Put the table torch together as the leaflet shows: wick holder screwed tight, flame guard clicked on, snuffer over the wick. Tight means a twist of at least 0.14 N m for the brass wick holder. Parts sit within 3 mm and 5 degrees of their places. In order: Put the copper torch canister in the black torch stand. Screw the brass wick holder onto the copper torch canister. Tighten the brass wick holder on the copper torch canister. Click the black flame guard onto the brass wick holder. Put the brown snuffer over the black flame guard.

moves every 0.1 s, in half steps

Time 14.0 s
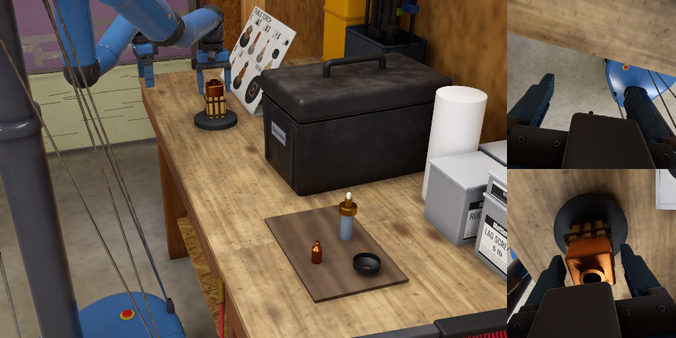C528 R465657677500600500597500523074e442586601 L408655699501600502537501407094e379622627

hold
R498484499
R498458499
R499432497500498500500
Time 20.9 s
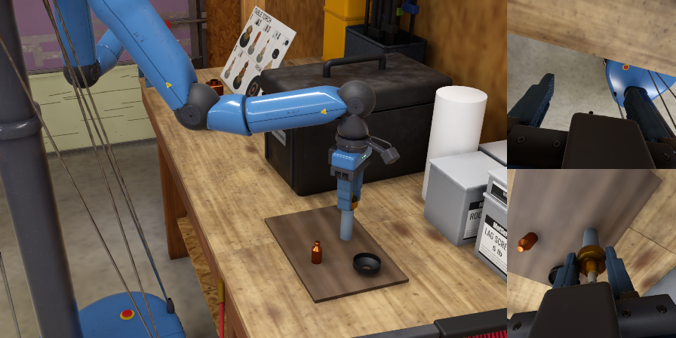C528 R547657510500600500554500584037e468608524 L408655699501600502537501407094e379622627

R497406501500498500500
R487414505498490490500
R474432512496484480500
R455452525495480478500
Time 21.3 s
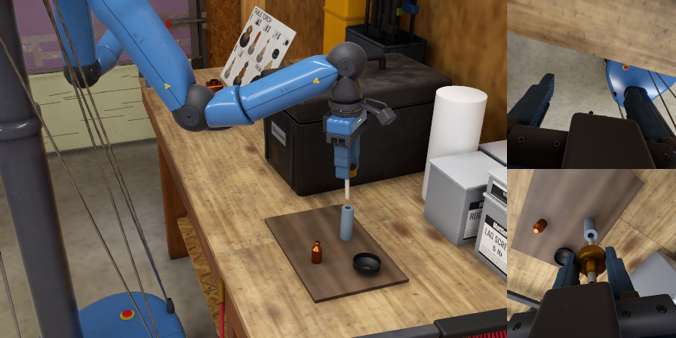C528 R544639512509600499548497588037e466610525 L408655699501600502537501407094e379622627

R440466537494476477500
R426484551495476482500
R417498560497478488500
R418506567499476493500
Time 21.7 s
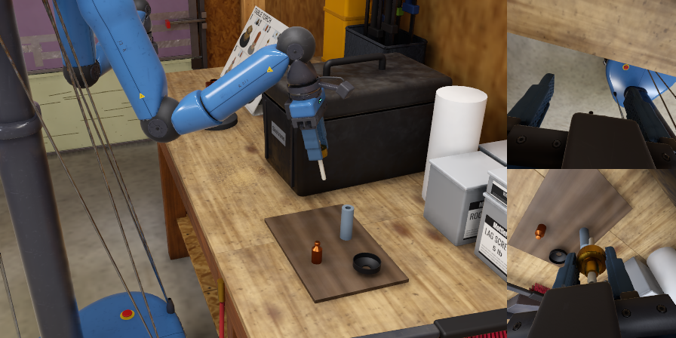C528 R531634520522597498534495594037e447618530 L408655699501600502537501407094e379622627

R423508571500476496500
R428506578499474497500
R434502586501474498500
R442498592503474499500
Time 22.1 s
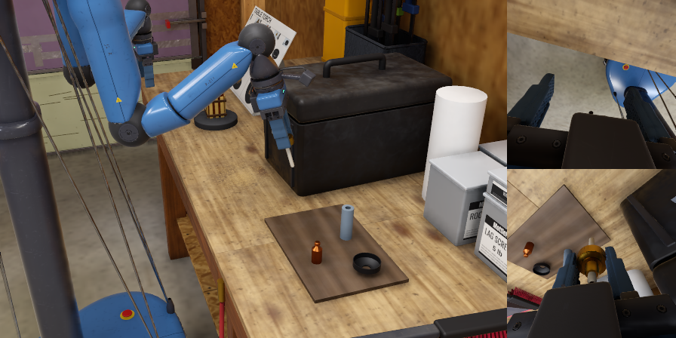C528 R513635539527596502513495599037e430621533 L408655699501600502537501407094e379622627

R446498596503472499500
R452498599503470499500
R455500601504472500500
R459500602504472500500
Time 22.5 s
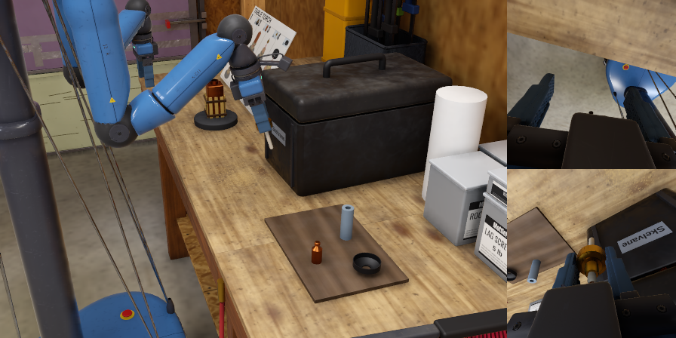C528 R502634560527596509492493599037e423622533 L408655699501600502537501407094e379622627

R462500604504472502500
R462500604504472502500
R462500606504472502500
R462498606503472504500
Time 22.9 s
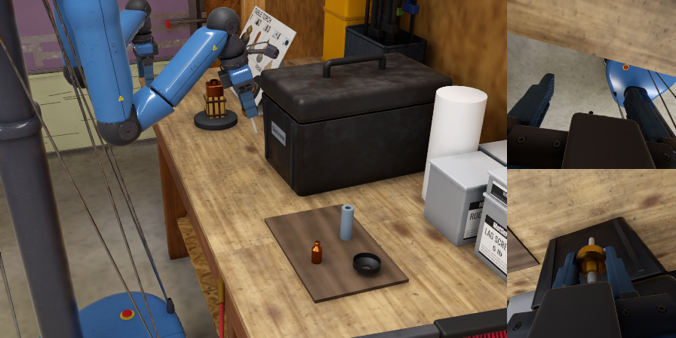C528 R493634583523596515472492596037e425622535 L408655699501600502537501407094e379622627

R462498604503472504500
R462498604501472503500
R464498605501472503500
R465498603501474503500
